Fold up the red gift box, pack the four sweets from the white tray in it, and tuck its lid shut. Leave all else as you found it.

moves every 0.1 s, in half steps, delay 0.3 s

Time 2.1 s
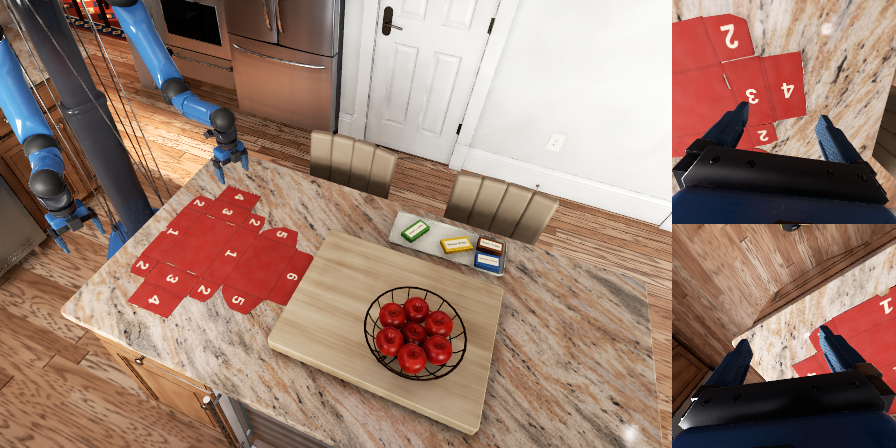C549 R322754443500600500567500574094e278719505 L418758527500600500567500574094e363712583

hold
B501498502
B505492506
B510484512
B515476519
B520468524
B524462528
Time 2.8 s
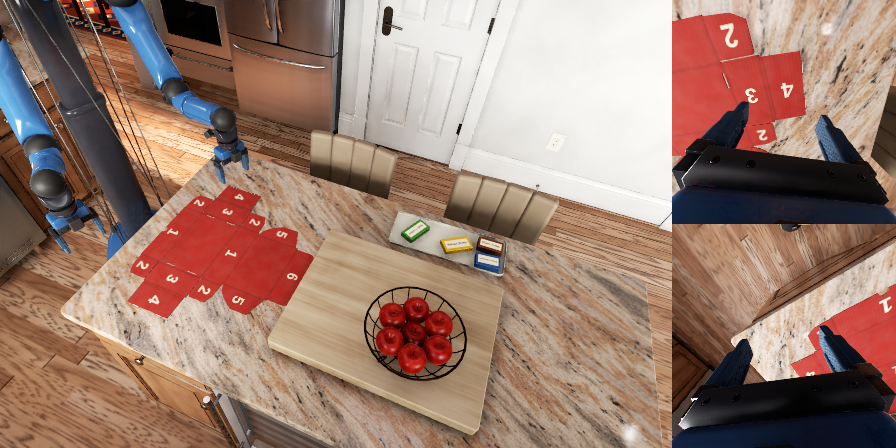C549 R326753440500600500565500576094e279719501 L419758527500600499565500576094e363712581

B526458532
B528455536
B531453538
B532453538
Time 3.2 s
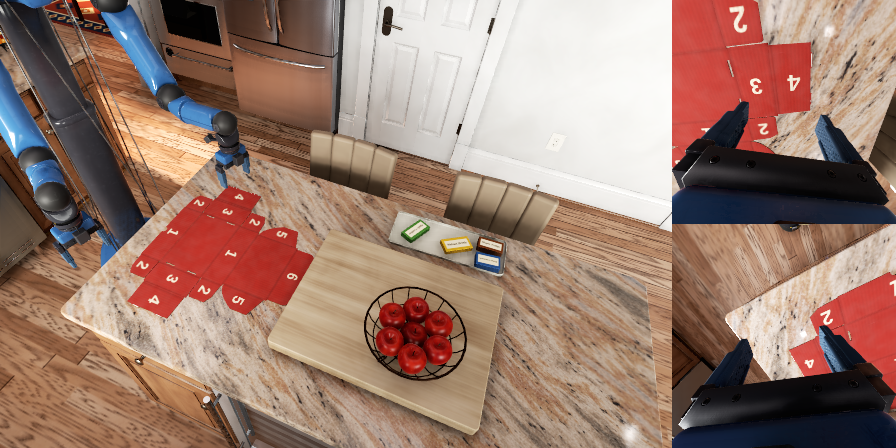C549 R337754424500600500558500581094e285719484 L422758519500600500558500581094e361712571

R502500500 B531453537
B529454537
R500500500 B528456535
B525460531
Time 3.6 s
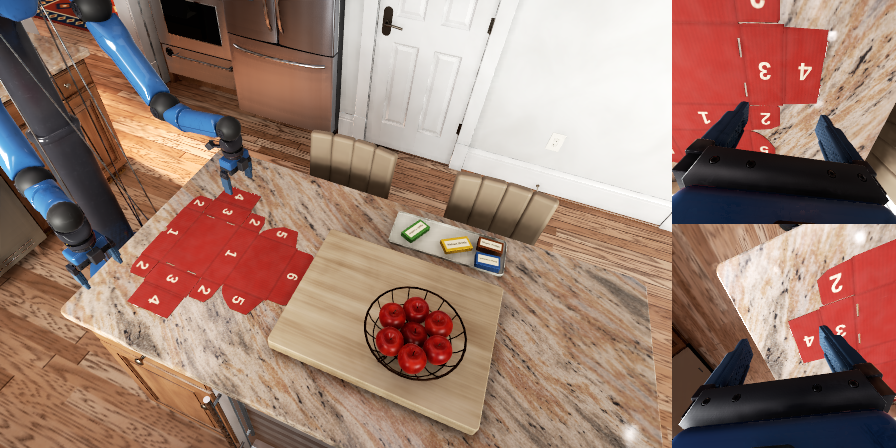C549 R352754410500600500549500587094e295719461 L427758513500600500549500587094e360712556

B522465527
B518472523
L499498506 B513479517
B508486511
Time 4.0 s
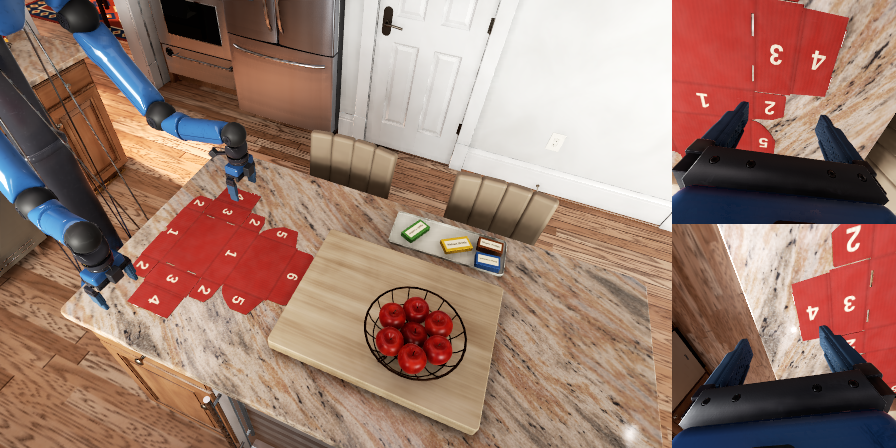C549 R368754396500600500540500592094e305719443 L432758507500600500540500592094e361712544

B504493505
hold
hold
hold
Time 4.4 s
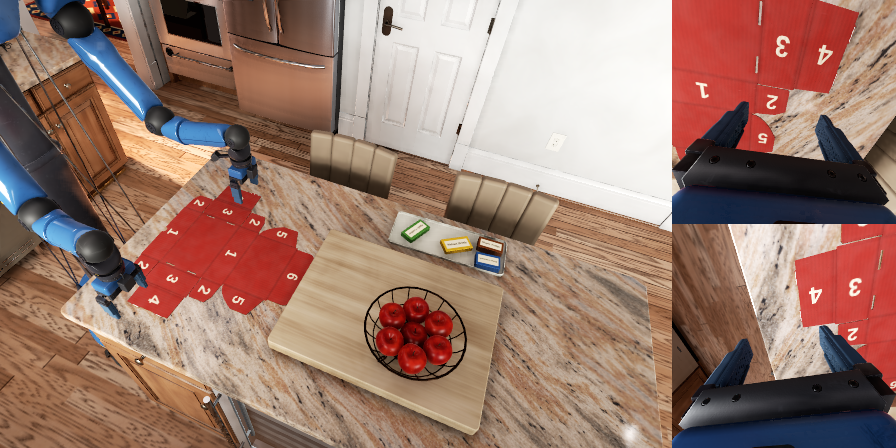C549 R373755393500600500537500593094e310719436 L433759506500600500537500593094e361712540

hold
hold
hold
hold
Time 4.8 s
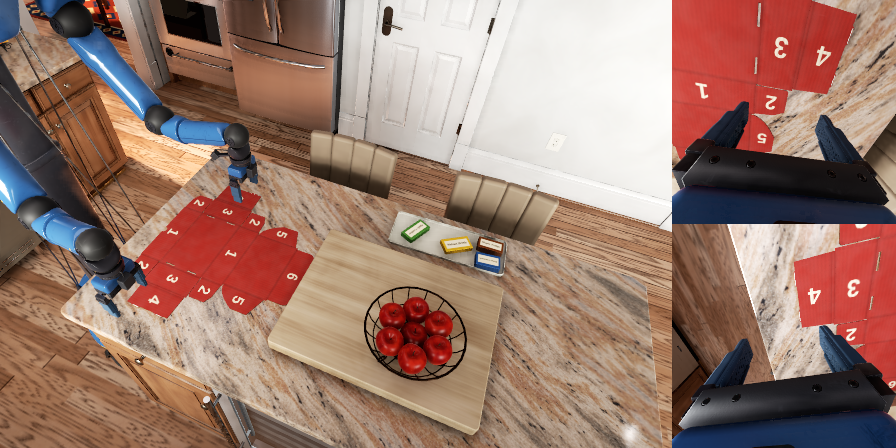C549 R373754394500600500537500593094e309719437 L433758507500600500537500593094e361712540

hold
hold
R511508507500500500493 L503508510500500500491
R524522513500500500477 L510520519500500500472
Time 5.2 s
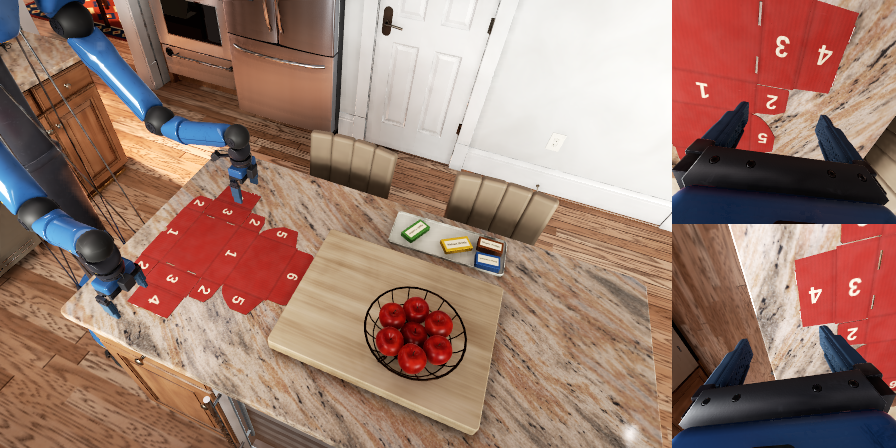C549 R373754394500600500537500593094e310719436 L433758506500600500537500593094e361712540

R539536521 L518534528
R554546528500500500466 L524542535500500500460
R569558534 L527548541500500500460
R573566537500500498488 L525552541500500498466
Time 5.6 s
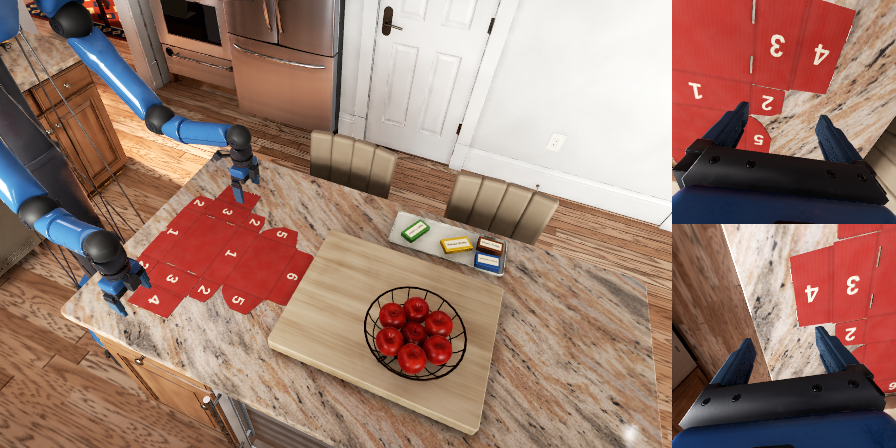C549 R378759396500600500537500593071e312718437 L435763510500600500537500593094e362712542

R558568531 L518556532
R541566523 L511556523
R524554513 L508544513
R513538506 L505530507
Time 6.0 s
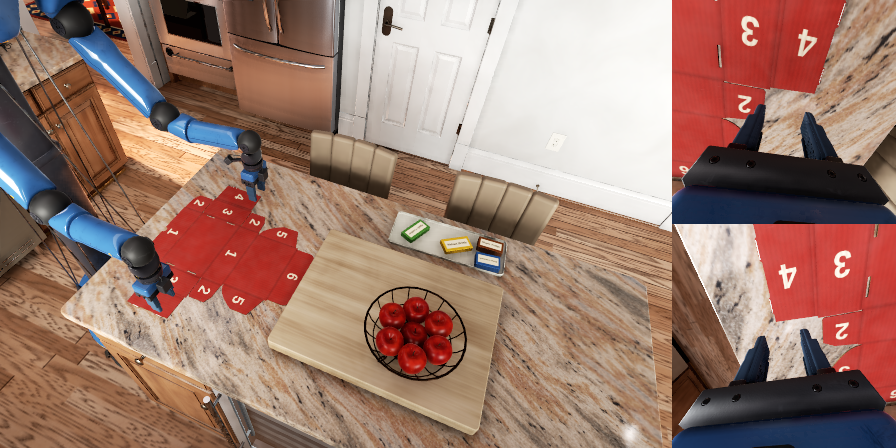C549 R392773404500600500537500593045e320712439 L440775518500600500537500593046e365711545

R506518501 L500514504
L498504502
hold
hold
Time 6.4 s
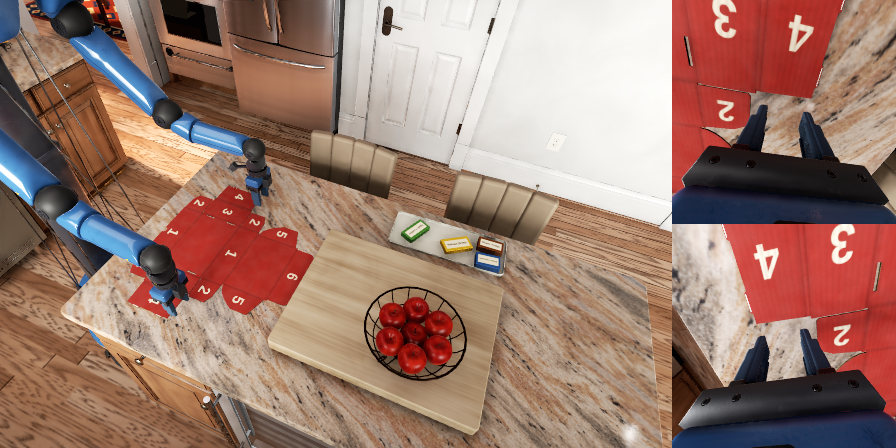C549 R396782406500600500537500593045e325709439 L442782520500600500537500593046e367709545

R498518500 L500518500
R500534500498500502500 L500534500
R500532500 L498532500
R496522500 L496522500
